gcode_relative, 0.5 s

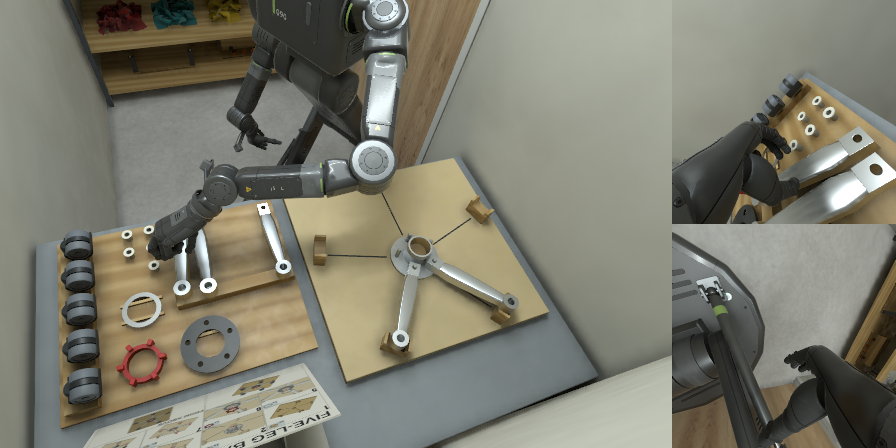R -42 -211 488, -65 53 -54, 3 -69 -72, 96, tips 15 -12 123, 21 106 124, 4 106 125, -12 107 122, -28 104 102. L 597 155 894, 21 10 -97, -85 50 -13, 36, tips 16 -22 124, 24 -73 126, 6 -73 126, -10 -40 66, -22 -39 60. Base. Camera 774 668 1776, -47 -29 -84, -66 75 11

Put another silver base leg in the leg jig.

T2 G91 G1 X-7.4 Y-11.6 Z-6.3 A0.0 B0.0 C0.0 S37.4
